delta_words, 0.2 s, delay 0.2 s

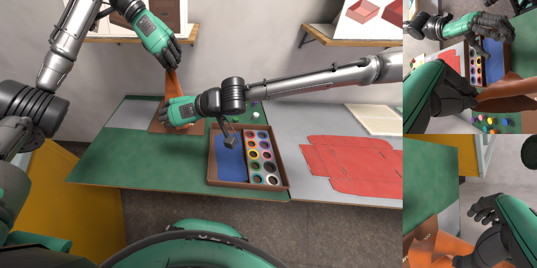R -78 319 323, -25 69 68, -94 0 -35, 69, tips 15 5 124, 21 89 125, 4 89 125, -13 90 122, -28 90 109. L -102 201 435, 28 87 40, -58 -17 80, 0, tips 13 -44 125, 23 -51 126, 4 -49 127, -13 -47 122, -28 -49 109. Base. Head 8 46. Camera 559, -1 78 62, 100 1 0

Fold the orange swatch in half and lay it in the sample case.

R right 12 down 10 away 11 tipaway 2 ccw 8 tipright 2 close 9t500504500i499496500m500497500r500496500l500497500 L right 0 open 1t504478491i497514494m501508496r500500500 B500500500 E500500
